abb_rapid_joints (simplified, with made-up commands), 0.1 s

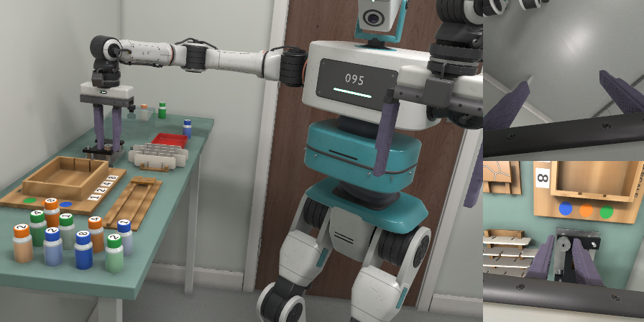R joints 86 67 -80 71 -94 96 -32, 487 -519 63, -1 0 -100, 58 -81 0, 33. L joints -36 134 49 95 124 -90 36, 445 294 229, 0 0 -100, 0 100 0, 128. Torso joints 326. Base. Camera 1091 481 457, -71 -61 -34, -67 74 9
T_ROB_R: MoveAbsJ [85.8,66.9,-79.7,71.0,-93.7,96.1,-31.8], v10, fine, tool0;
T_ROB_R: g_MoveTo 33.1;
T_ROB_L: MoveAbsJ [-35.8,133.6,48.9,95.3,124.2,-90.3,35.7], v10, fine, tool0;
T_ROB_L: g_MoveTo 128.0;
Set_torso [326.0];
Set_base [0.0,0.0,0.0];

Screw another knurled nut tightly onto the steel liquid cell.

T_ROB_R: MoveAbsJ [86.5,67.2,-80.9,71.3,-93.1,95.2,-61.2], v50, fine, tool0;
T_ROB_L: MoveAbsJ [-35.8,133.5,48.8,95.4,124.1,-90.2,35.8], v10, fine, tool0;
Set_torso [326.8];
